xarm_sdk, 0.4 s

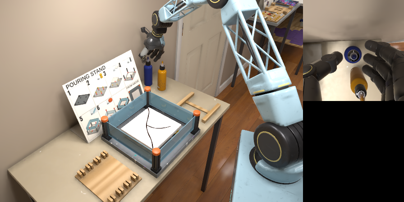R 721 -584 188, 35 -19 -92, -42 -91 3, 42, tips 0 -35 175, 30 31 178, 0 31 178, -30 31 178. Base. Camera 251 622 897, 27 -73 -62, -94 -35 0
arm.set_servo_cartesian([720.7, -584.0, 188.5, 178.0, -23.2, -24.1])
arm.set_gripper_position(237)
arm.move_thumb(0.0, -34.7, 175.4)
arm.move_index(30.3, 30.8, 177.8)
arm.move_middle(0.0, 31.1, 178.0)
arm.move_ring(-30.3, 31.3, 178.1)
base.move(0.0, 0.0, 0.0)

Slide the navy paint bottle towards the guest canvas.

arm.set_servo_cartesian([721.9, -584.6, 162.0, 178.0, -23.3, -24.1])
arm.set_gripper_position(240)
arm.move_thumb(0.0, -35.1, 175.7)
arm.move_index(30.3, 31.5, 177.6)
arm.move_middle(0.0, 31.5, 177.7)
arm.move_ring(-30.3, 31.4, 178.2)
base.move(0.1, 0.0, 0.0)
